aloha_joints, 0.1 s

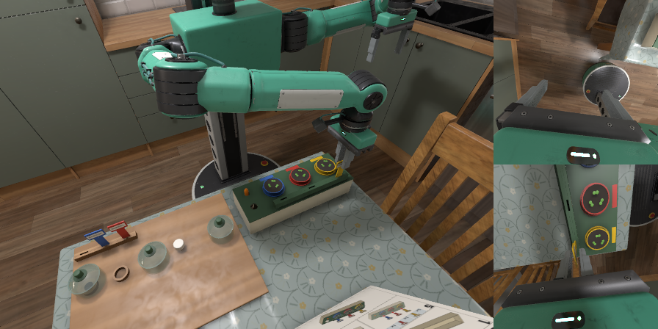R joints 104 2 -103 80 -74 80 -14, 573 109 148, 0 0 -100, -100 1 0, 16. L joints 96 91 -62 129 112 -116 43, 338 442 285, 0 1 -100, 0 -100 -1, 110. Torso joints 518. Camera 913 -303 635, -66 26 -71, 42 91 -6
[1.668, 1.590, -1.082, 2.251, 1.954, -2.018, 0.746, 1.00, 1.817, 0.033, -1.791, 1.402, -1.291, 1.403, -0.239, 0.14, 0.518]

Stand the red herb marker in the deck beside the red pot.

[1.668, 1.590, -1.082, 2.251, 1.954, -2.018, 0.746, 1.00, 1.817, 0.033, -1.791, 1.402, -1.291, 1.403, -0.240, 0.14, 0.518]
